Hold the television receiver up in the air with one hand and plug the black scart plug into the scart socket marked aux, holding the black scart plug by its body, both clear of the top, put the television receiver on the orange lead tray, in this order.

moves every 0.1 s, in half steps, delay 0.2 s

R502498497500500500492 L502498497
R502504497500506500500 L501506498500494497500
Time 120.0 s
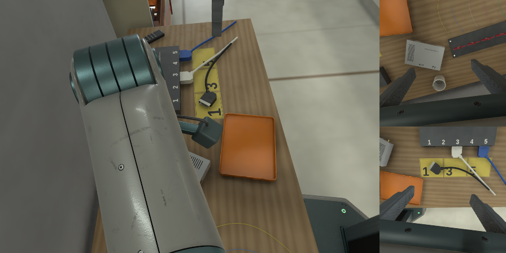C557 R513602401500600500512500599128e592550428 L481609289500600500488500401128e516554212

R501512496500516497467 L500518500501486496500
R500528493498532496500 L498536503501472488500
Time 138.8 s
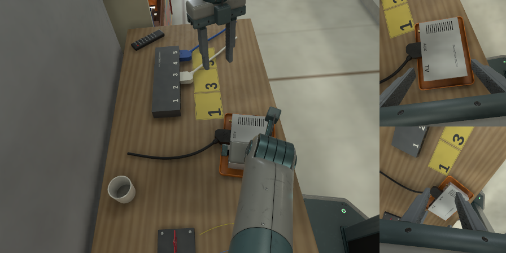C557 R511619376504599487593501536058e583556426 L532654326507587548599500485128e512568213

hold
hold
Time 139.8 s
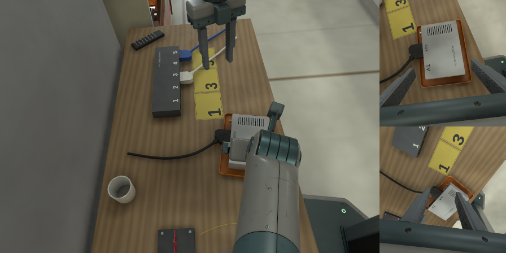C557 R511619376504599487593501536058e583556426 L532651325508587548599500484128e513567213

done
